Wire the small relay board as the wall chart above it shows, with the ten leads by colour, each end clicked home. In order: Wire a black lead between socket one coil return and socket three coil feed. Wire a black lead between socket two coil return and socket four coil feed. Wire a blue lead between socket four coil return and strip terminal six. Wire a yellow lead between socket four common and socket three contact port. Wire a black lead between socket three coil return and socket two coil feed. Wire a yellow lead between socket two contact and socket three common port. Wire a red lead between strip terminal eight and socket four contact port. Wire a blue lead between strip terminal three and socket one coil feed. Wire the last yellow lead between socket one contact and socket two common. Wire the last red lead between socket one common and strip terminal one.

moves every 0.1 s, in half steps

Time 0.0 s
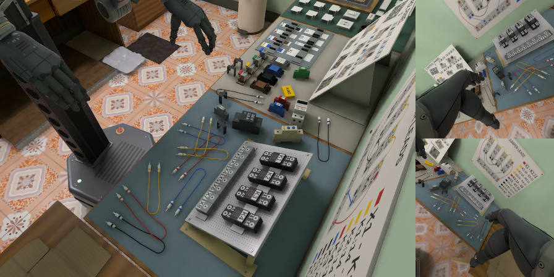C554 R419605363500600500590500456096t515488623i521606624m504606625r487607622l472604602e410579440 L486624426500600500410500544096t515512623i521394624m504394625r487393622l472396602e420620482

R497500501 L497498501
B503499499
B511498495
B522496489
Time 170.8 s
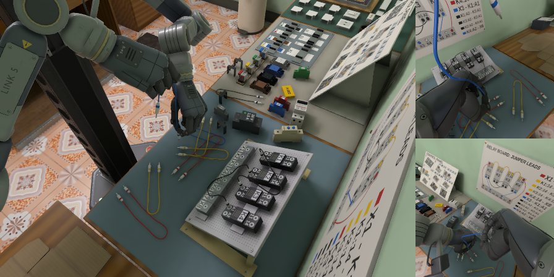C554 R475598358513593533593500463000t518540607i519551608m507545564r490542557l478541552e403595300 L477649365468591474437500578000t517461607i520450608m506457570r490460562l479461556e487637469

Lt501490494m500500497r500500497l500500498
Lm500500497r500500497l500500498
Lm500500497l500500498
R497502501 L499496502m500500497r500499497l500499498
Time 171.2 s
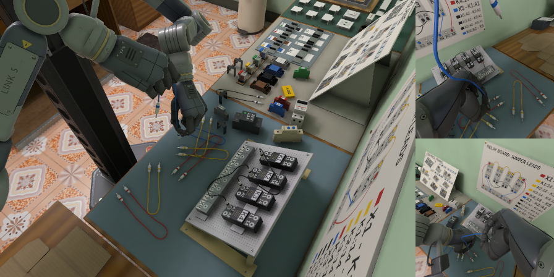C554 R475598358513593533593500463000t518540607i519551608m507545564r490542557l478541552e403595300 L477649365468591474437500578000t517461607i519450608m506456566r491460559l479460554e487637469

R491512495 L505476510m500500497l500499498
R486524486500502500500 L511454521501500498500m500499498
R480538480500504500500 L519432530m500499498r499499499l500499499
R475548476500504500500 L523416536503500499500l500499499e552456498
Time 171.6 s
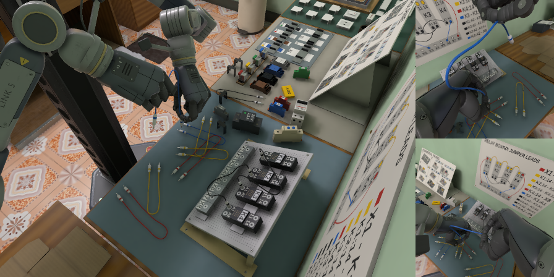C554 R472605355514593533592500462000t518540607i519551608m507545564r490542557l478541552e398600300 L481637369469592474437500578000t517461607i519450608m506456563r490459557l479459552e491634469

R474558478500504500500 L522406533503502497500m500499499r499499499e563444491
R480564484500506500500 L518402528r500498499l500499499e564436481
R491564497 L511398517503500499500e565430468
R499560508498504499500 L502398507503500499500e563420455
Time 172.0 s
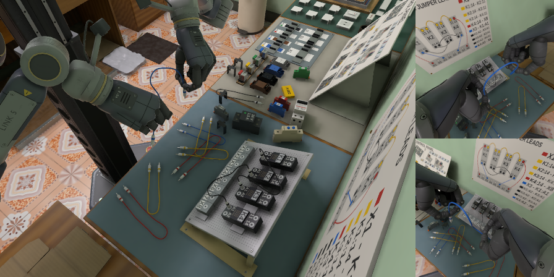C554 R469619352515593533591500459000t518540607i519551608m507545564r490542557l478541552e386612304 L484616374471593476437500578000t517461607i519450608m507455563r490457556l478458551e505620465

R507550517498504499500 L495404496501500496500
R510542520500504500500 L491412490
R508534518e503514510 L489426490
R505528515500502500500 L489442490503500499500
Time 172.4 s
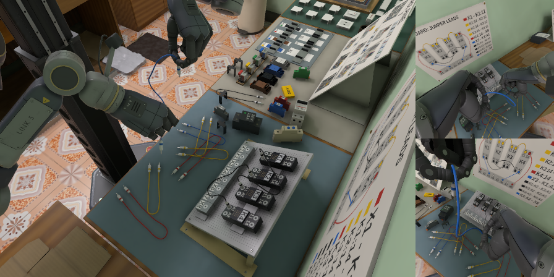C554 R472628356516593532590500457000t518540607i519551608m507545564r490542557l478541552e386618307 L483598372472593477437501578000t517461607i519450608m507455563r490457556l478458551e515604454

R504520512500502500500 L492460493e516452478
R503512510500502500500 L495474496e511464498
R501506504 L497486501e505482504
Le501496503
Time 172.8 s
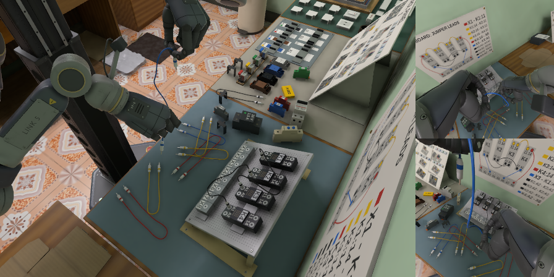C554 R472630357516593532590500456000t518540607i519551608m507545564r490542557l478541552e386619308 L482593371473594478437500578000t517461607i519450608m507455563r490457556l478458551e517595451

L497500501
hold
hold
hold
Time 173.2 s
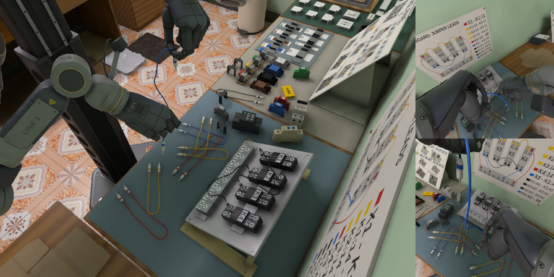C554 R472630357516593532590500456000t518540607i519551608m507545564r490542557l478541552e386620308 L482593371472594478437500578000t517461607i519450608m507455563r490457556l478458551e517595451

hold
hold
hold
Ri501497498m500499501r500500501
